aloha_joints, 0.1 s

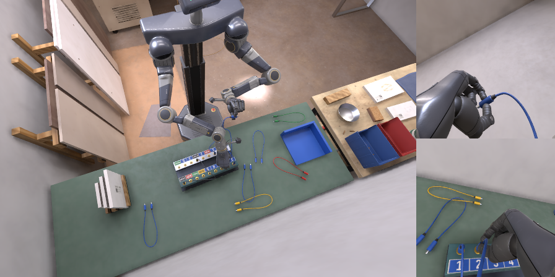R joints 12 68 -82 58 32 -59 86, 682 -25 988, 14 28 -95, 92 -38 2, 0, tips 14 38 125, 16 57 126, 6 43 72, -10 41 64, -22 40 58. L joints 34 64 -103 110 -68 -76 108, 535 34 1296, 98 -20 0, -1 -7 -100, 0, tips 19 -35 106, 19 -56 107, 6 -45 63, -10 -43 56, -22 -42 50. Torso joints 694. Base. Camera 875 -243 2131, -32 13 -94, 34 94 1
[0.589, 1.110, -1.799, 1.917, -1.195, -1.330, 1.889, 0.01, 0.019, -0.035, 0.106, 0.019, -0.056, 0.107, 0.006, -0.045, 0.063, -0.010, -0.043, 0.056, -0.022, -0.042, 0.050, 0.202, 1.184, -1.435, 1.018, 0.565, -1.023, 1.507, 0.00, 0.014, 0.038, 0.125, 0.016, 0.057, 0.126, 0.006, 0.043, 0.072, -0.010, 0.041, 0.064, -0.022, 0.040, 0.058, 0.694, 0.000, 0.000, 0.000]

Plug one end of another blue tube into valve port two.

[0.591, 1.111, -1.799, 1.917, -1.194, -1.329, 1.890, 0.00, 0.021, -0.050, 0.099, 0.022, -0.042, 0.097, 0.006, -0.044, 0.063, -0.010, -0.042, 0.056, -0.021, -0.042, 0.051, 0.204, 1.184, -1.435, 1.020, 0.564, -1.024, 1.507, 0.00, 0.015, 0.041, 0.124, 0.017, 0.053, 0.125, 0.006, 0.043, 0.072, -0.010, 0.041, 0.064, -0.021, 0.040, 0.058, 0.694, 0.000, 0.000, 0.000]
